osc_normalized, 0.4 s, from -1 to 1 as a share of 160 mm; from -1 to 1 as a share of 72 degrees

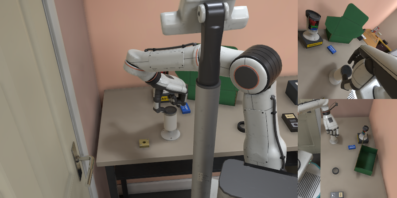R 331 374 134, 1 -1 -100, 75 -66 1, 30, tips 22 33 162, 21 106 165, 9 62 101, -14 60 88, -30 56 81. Base. Camera -612 58 854, 76 33 -56, 36 -93 -5

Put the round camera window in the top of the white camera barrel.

[0.001, 0.000, 0.048, 0.000, 0.000, 0.000, 0.45, -0.048, 0.004, -0.021, 0.000, 0.000, 0.000, 0.000, 0.000, 0.009, 0.002, -0.006, 0.014, -0.003, 0.000, 0.009, 0.000, 0.000, 0.000]
